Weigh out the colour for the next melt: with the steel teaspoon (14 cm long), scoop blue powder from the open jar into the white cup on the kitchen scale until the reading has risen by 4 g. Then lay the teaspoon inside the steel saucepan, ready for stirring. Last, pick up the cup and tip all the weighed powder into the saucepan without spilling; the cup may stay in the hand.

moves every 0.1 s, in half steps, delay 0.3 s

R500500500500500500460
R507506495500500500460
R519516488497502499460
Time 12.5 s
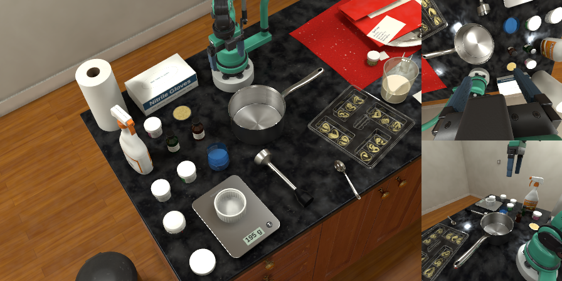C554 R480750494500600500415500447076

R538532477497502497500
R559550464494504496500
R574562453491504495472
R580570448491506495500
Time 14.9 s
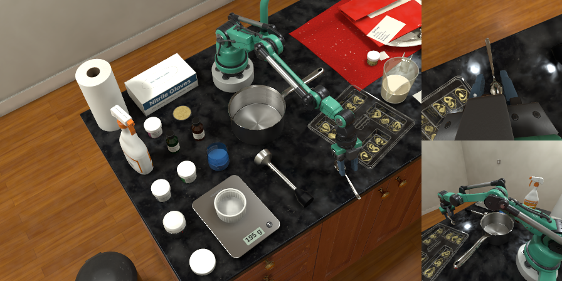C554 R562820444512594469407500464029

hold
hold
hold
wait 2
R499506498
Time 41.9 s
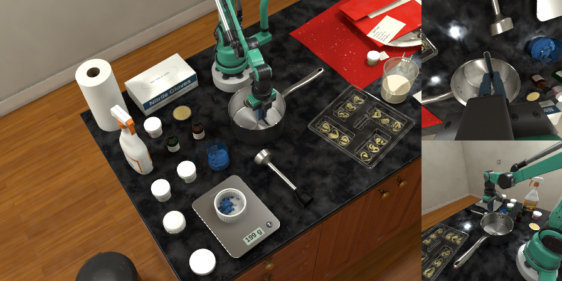C554 R500799485496600500411496454007

R498584512510504502500
R500582504507500501500
R499574503507500501500
R499558503507500501500
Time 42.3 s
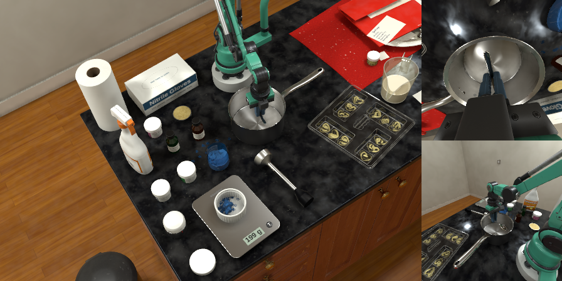C554 R500811494497600509405500468007

R498540501
R500522500503500501500
R500512500
hold
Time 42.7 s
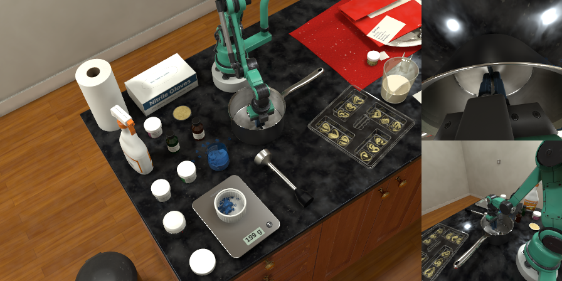C554 R500825494496599514405500468007

hold
hold
R500500500500500500524
hold
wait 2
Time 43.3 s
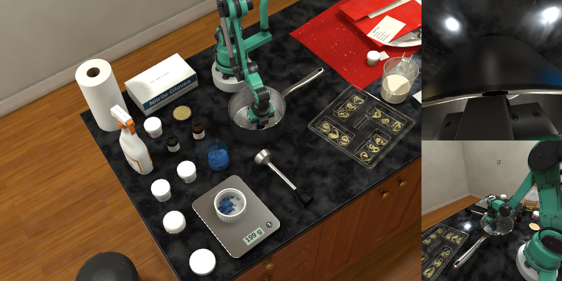C554 R500827494495599514405500468007

hold
hold
R500496500
R500488500
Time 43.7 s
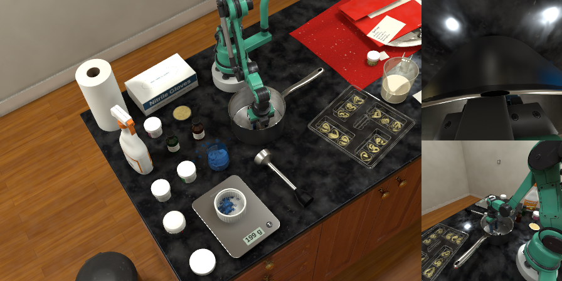C554 R500827494495599514405500468031

R501466497496500500500
R501440497492500497500
R501418493490500496500
R498406486487502495500
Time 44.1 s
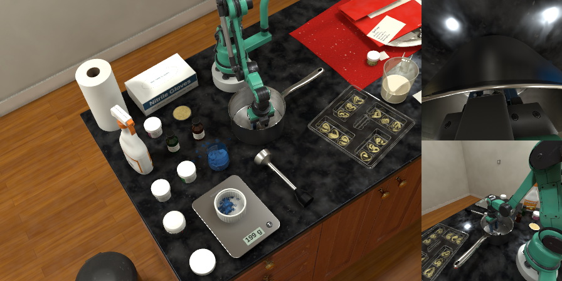C554 R500826494495599514405500468031

R494410466480506493500
R489432439473512492500
R482454412466518493500
R477470390460522493500
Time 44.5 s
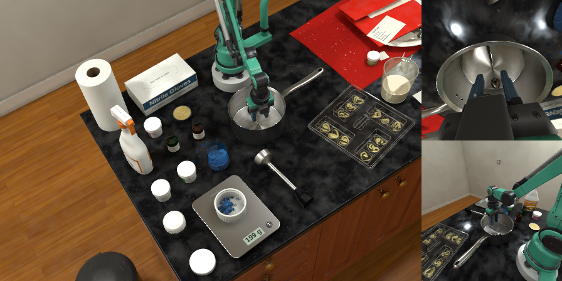C554 R500811493498600507405500469031

R475482380457524492500
R474488378456526493500
R474496377455526495500
R474508378456524499500
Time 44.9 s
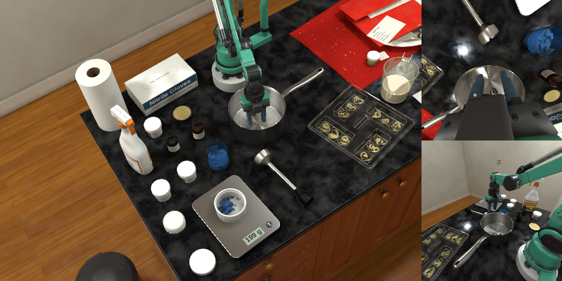C554 R497800476503599485402500479031

R474520377457526501500
R474528378457526501500
R476532382458524503500
R476532386458524505500
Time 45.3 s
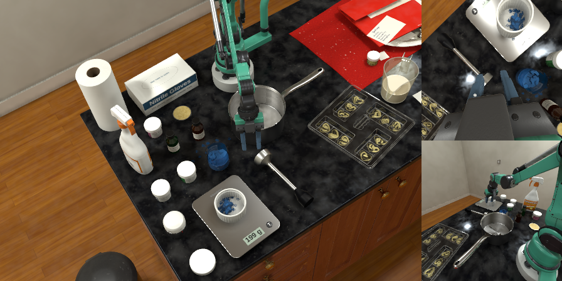C554 R492799451501590456400500497031

R478528403465520504500
R485520430476514504500
R492512462486508504500
R497506484
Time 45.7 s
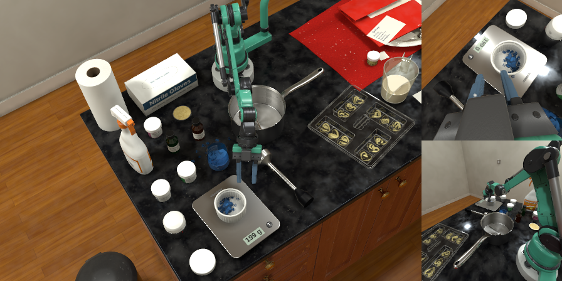C554 R487805427490574433401500514031

hold
hold
hold
R498506496
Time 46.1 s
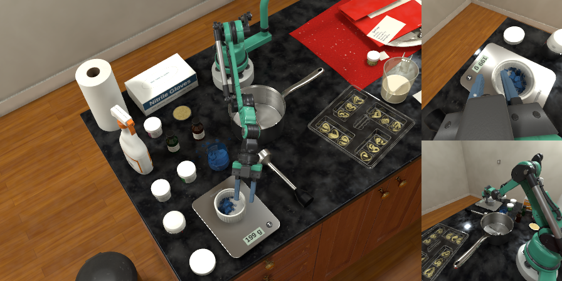C554 R485808418484565426402500521031

R498514494
R498524490
R497532488
R498536490
R498532496
